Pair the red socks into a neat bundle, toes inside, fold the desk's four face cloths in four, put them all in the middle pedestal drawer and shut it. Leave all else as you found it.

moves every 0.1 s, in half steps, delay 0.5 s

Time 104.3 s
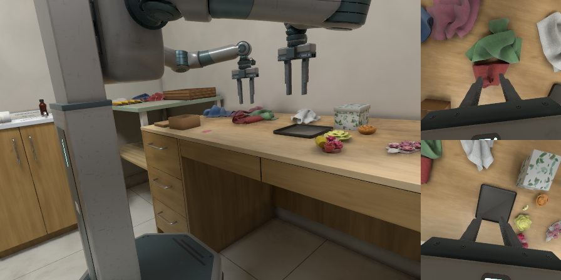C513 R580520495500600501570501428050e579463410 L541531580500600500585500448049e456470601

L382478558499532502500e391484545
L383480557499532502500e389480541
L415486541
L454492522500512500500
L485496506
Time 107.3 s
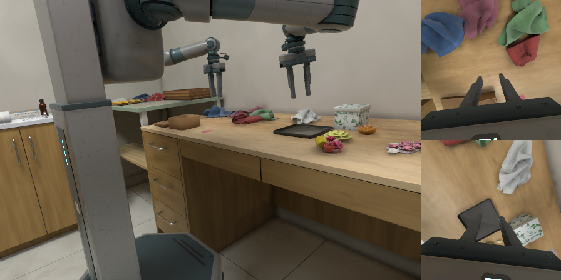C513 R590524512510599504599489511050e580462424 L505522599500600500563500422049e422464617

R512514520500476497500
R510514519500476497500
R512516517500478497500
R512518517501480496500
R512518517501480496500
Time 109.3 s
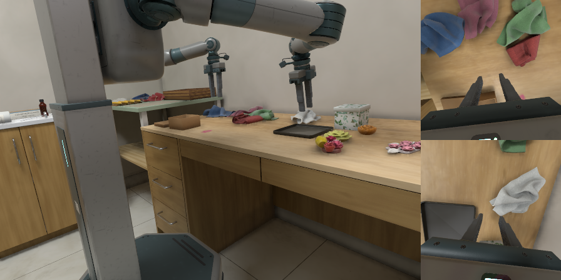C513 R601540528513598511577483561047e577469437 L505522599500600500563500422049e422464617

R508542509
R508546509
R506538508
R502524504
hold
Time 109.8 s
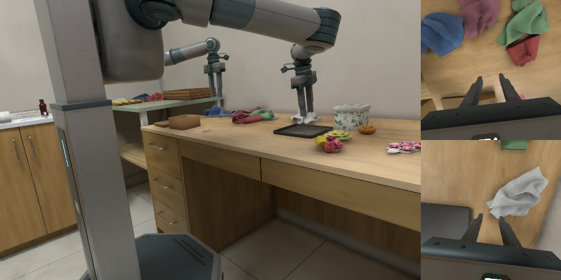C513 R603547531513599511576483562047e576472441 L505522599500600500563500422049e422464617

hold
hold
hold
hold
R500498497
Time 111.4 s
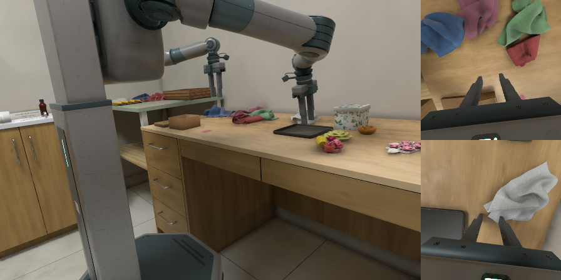C513 R605555533513598511576483562047e574475444 L505522599500600500563500422049e422464617

R503500503501500498494
R506500505
R508500506503500497494
R508498506504500495500
R506498505504500495494
R506500505504500495500
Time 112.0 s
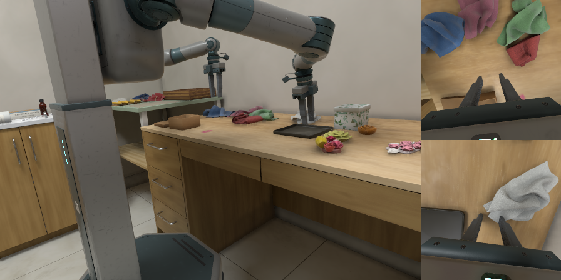C513 R605555533514598511576482562041e574475444 L505522599500600500563500422049e422464617

R505500504504500495494
R506498505505500494500
R506498505505500494494
R508498506506500492500
R506498505506500492494
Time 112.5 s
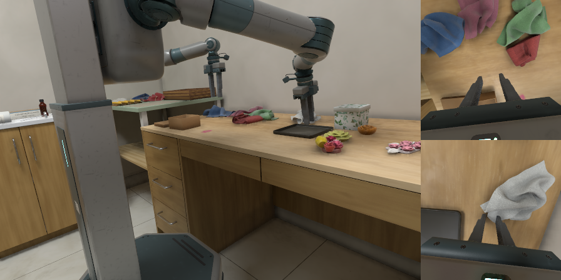C513 R607556534516598513576479562029e574475444 L505522599500600500563500422049e422464617

R506500502
R502500501503500497497
R500500500
R500500500500500500497
hold
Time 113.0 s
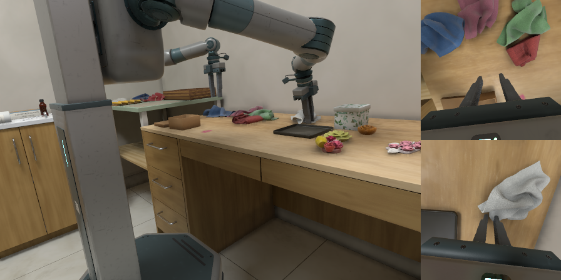C513 R609556536521596517575474561011e574476443 L505522599500600500563500422049e422464617

hold
R498502499
R498502499500500500497
hold
R498504499
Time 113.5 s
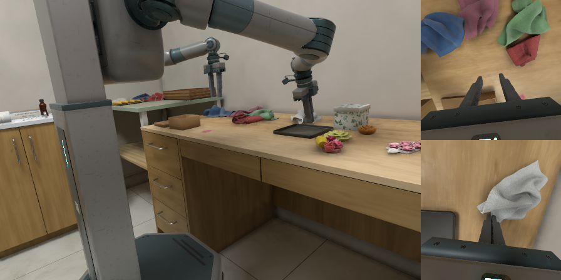C513 R609556536522596518575472561002e574476442 L505522599500600500563500422049e422464617

R498504499500500500504
R498502499
R500502497500500500490
hold
hold
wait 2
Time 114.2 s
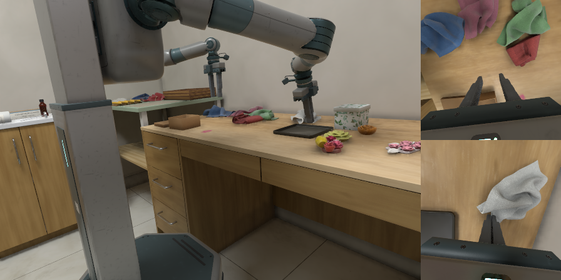C513 R609556536522596518575472560000e574477443 L505522599500600500563500422049e422464617

R497482497495500506515
R497464495489500514527
R497456497486500517500
R497460497486500517511
R498468499487500515500
R501476498487500515512
R504482501489500514500
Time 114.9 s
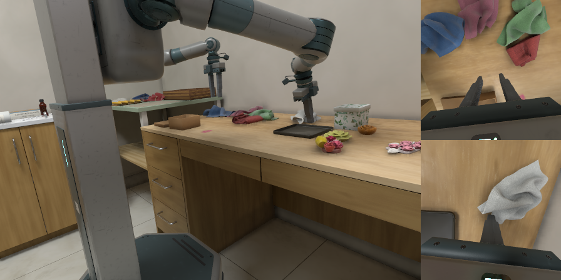C513 R609555536520597516575474561021e574475444 L505522599500600500563500422049e422464617

R506486502490500512500
hold
hold
hold
hold
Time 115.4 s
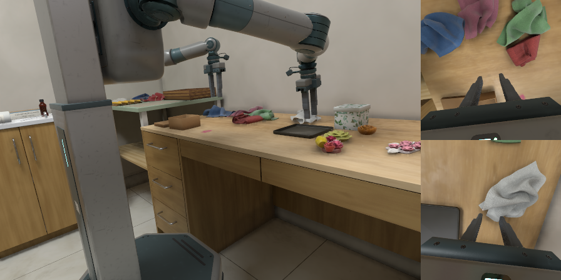C513 R609549536508599507577489563050e573471453 L505522599500600500563500422049e422464617

R500508497
R498518496498500499500
R495526493
R494528495499500502500
R494528495499500502500
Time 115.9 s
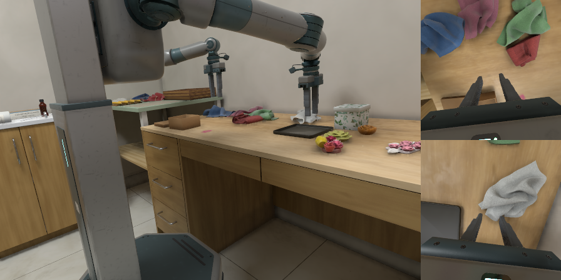C513 R610547536504600503578495563050e572470457 L505522599500600500563500422049e422464617

R494526495
R495518496
hold
R497502497
hold
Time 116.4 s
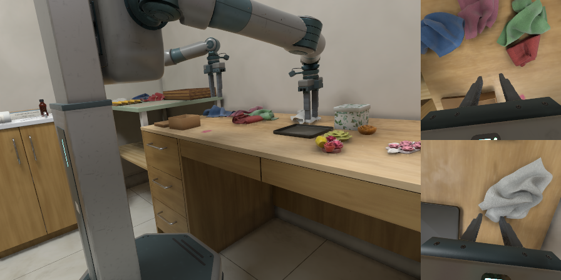C513 R610553536503600502578496563050e571472458 L505522599500600500563500422049e422464617

hold
hold
R498500496
R498502496
hold
R498504499
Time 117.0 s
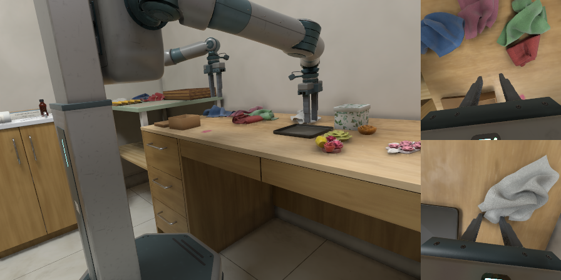C513 R609555536503600502578496563050e570473458 L505522599500600500563500422049e422464617

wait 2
R500502500
R503502503500500500494
R506502505
R506504505501500498494
R507502504
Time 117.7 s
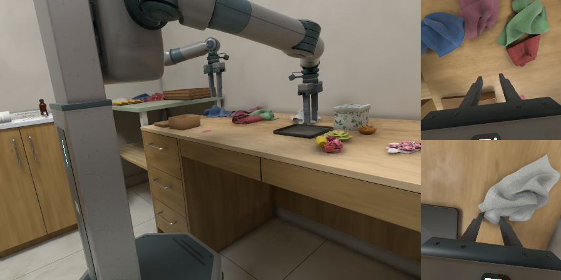C513 R609555536503600502578496563050e570474458 L505522599500600500563500422049e422464617

R507502504503500497494
R509502505
R507502504503500497494
R506502505503500497500
R507502504501500496494
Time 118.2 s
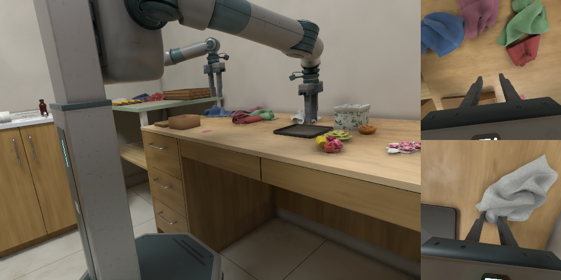C513 R611556537504600503577495563038e570474459 L505522599500600500563500422049e422464617

R509502505502500494500
R509502505504500495494
hold
R502502501501502498495
R500502500
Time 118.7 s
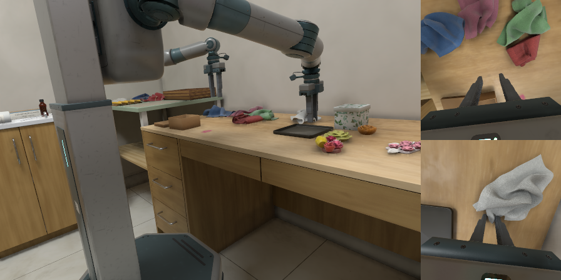C513 R612556538506600505577492563020e570474460 L505522599500600500563500422049e422464617

R498504499500500500497
hold
R497504497500500500500
hold
R500504497500500500497
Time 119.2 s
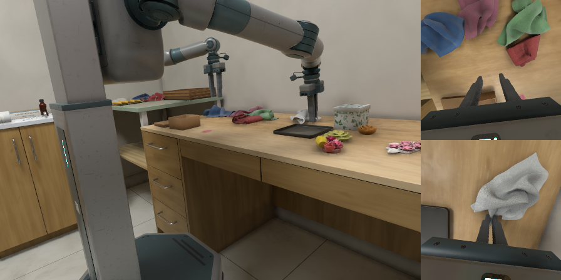C513 R614556539508599506577490562009e570474460 L505522599500600500563500422049e422464617

R500504497500500500504
R498504496500500500504
hold
hold
hold
hold
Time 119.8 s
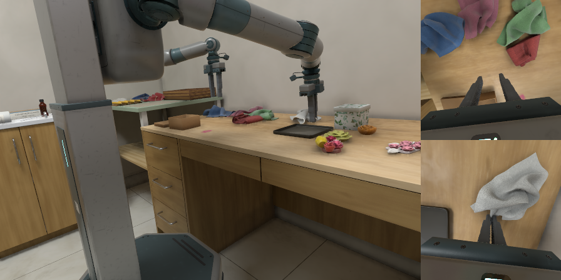C513 R614556539508599506577490563005e570474460 L505522599500600500563500422049e422464617

hold
R495478496501500498500 L498496496500506500500
R494450495504500495500 L497494495500512503500
R491426495505500494500 L494494492502516501500
R488414495505500494500 L493492489500518500500
R485412493504500495500 L490492490500520500500
R482412493504500495500 L489492491500522500500
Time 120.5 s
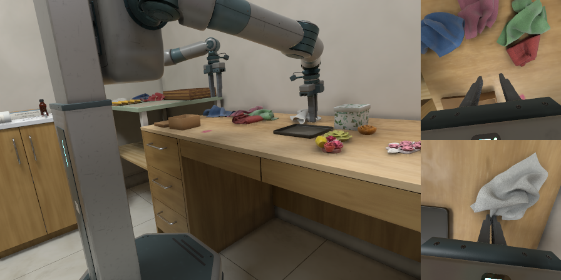C513 R614556539508599507577489563005e570474459 L505522599500600500563500422049e422464617

R478410492504500498500 L489492491500522500500
R476404491506500499500e516458471 L488492490498524499500
R468402489509498505500e517458467 L485490487495526496500
R463398488513498506500e518458463 L483488486495528493500
R456398487515498510500 L480488483492528491500
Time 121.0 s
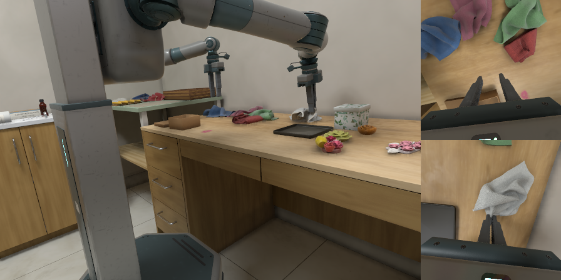C513 R612541538513599510577484562005e574468451 L504521598500600500553500415049e422464617

R452396486517498511500 L481488482490530490500
R447398485518498512500 L478488482490530490500
R443402484518498512500 L478490482490532490500
R440408485517498514500 L477490481490532487500
R437414482517496514500 L480490481490532487500
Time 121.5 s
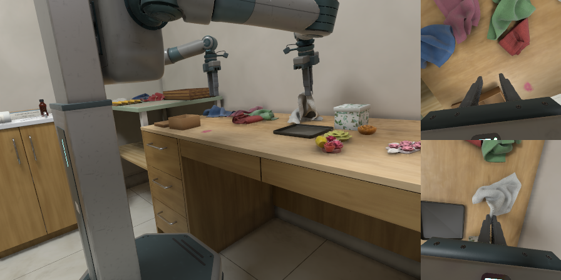C513 R606521537512598516577481561005e578459442 L501520596502600498536497407049e417463618

R434420482517496514500 L480490481490530487500
R430426481515498513500 L480492481492530488500
R424432479514498514500 L479492478491530485500
R417434478514498514500e502490466 L481492476493532484500
R411436476514496514500e502488463 L481492476492532481500
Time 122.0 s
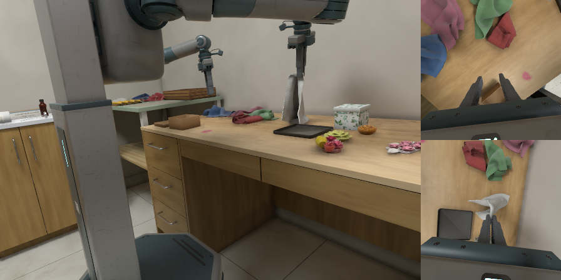C513 R595500534503596529578480560005e580454431 L497518592509599490513488402049e408464619

R407436475514496514500 L482492475492532481500
R399440474514498514500 L482494472492532478500
R395444473514498514500 L483494470492532478500
R389450471514496514500 L483494470492532475500
R385452470514496517500 L484494469492534475500
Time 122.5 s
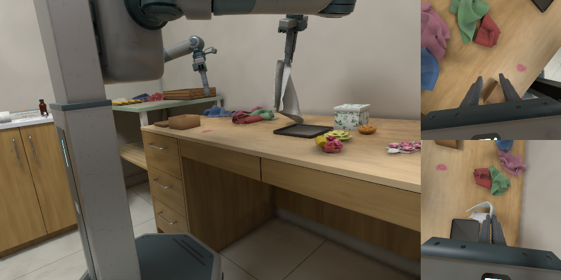C513 R579486530494592539579480559005e581452423 L493516588516597481489482402049e399465619

R379456468514496517500 L483494468492534475500
R380460469513496516500 L484494469492532475500
R415472477508498512500 L488496477494522482500
R453486488
R484494494502498504500
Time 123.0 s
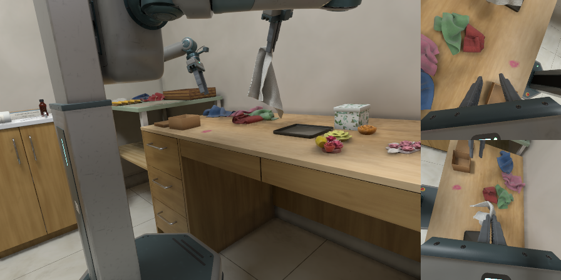C513 R558474525485586548579481558005e581451415 L489515582525592471464481409049e389467619

hold
hold
R498498499
hold
hold
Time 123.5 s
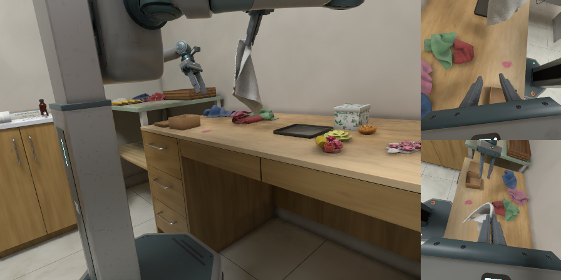C513 R540468520477581554580484558005e581451413 L487514578531587462446483417049e383468618

L500498497
hold
hold
hold
hold
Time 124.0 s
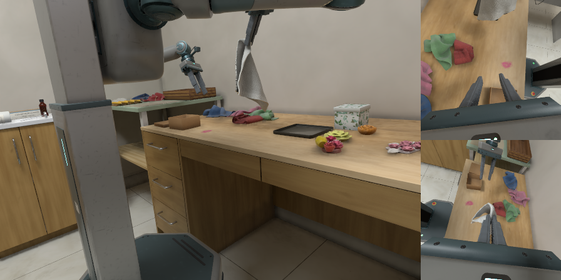C513 R539468520477581554580484559005e581451413 L487514578531587462446483418049e383468618

hold
hold
hold
hold
hold
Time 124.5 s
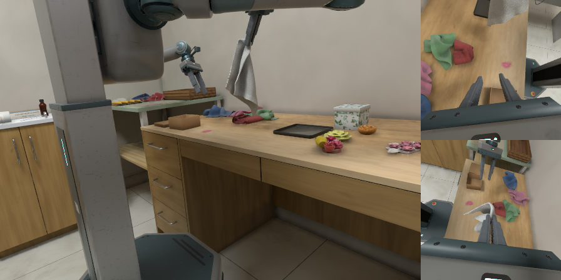C513 R539468521477581554580484559005e581451413 L487514578531587462446483417049e383468618

hold
hold
hold
hold
hold
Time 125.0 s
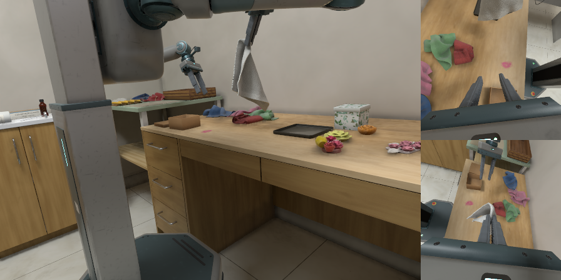C513 R539468521477581554580484559005e581451413 L487514578531587462446483417049e383468618

hold
hold
hold
hold
hold
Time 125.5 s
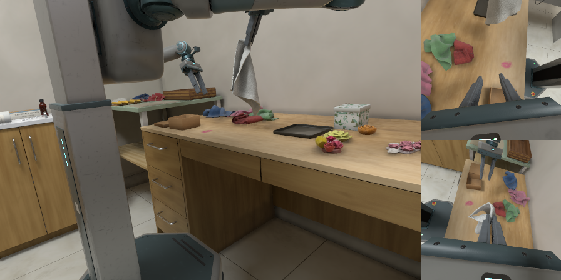C513 R539468521477581554580484559005e581451413 L487514578531587462446483417049e383468618

hold
hold
hold
hold
hold
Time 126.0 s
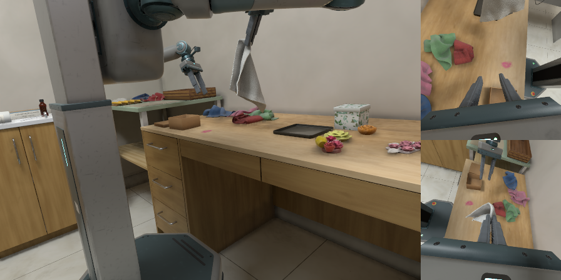C513 R539468521477581554580484559005e581451413 L487514578531587462446483417049e383468618

hold
hold
hold
hold
hold
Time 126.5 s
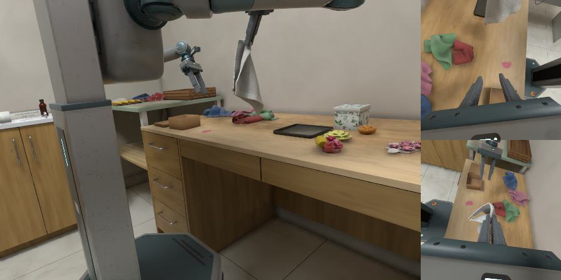C513 R539468521477581554580484559005e581451413 L487514578531587462446483417049e383468618

hold
hold
hold
hold
hold
